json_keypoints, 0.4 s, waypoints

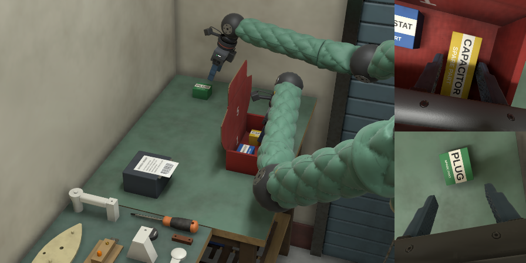R 1005 -553 909, 32 6 -95, 21 -98 1, 70. L 700 -378 841, 32 8 -94, 24 -97 0, 49. Camera -7 1067 1902, 47 -69 -55, -83 -56 0
{"right": {"points": [966.4, -560.6, 1022.6, 995.3, -509.3, 908.8, 1013.9, -597.1, 909.4]}, "left": {"points": [661.6, -388.4, 954.4, 708.3, -412.1, 841.0, 691.5, -344.9, 841.2]}}

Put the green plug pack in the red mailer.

{"right": {"points": [966.4, -560.5, 1022.8, 995.2, -509.3, 909.0, 1013.9, -597.1, 909.5]}, "left": {"points": [653.4, -361.0, 1031.7, 696.5, -387.2, 917.9, 686.4, -321.7, 918.3]}}
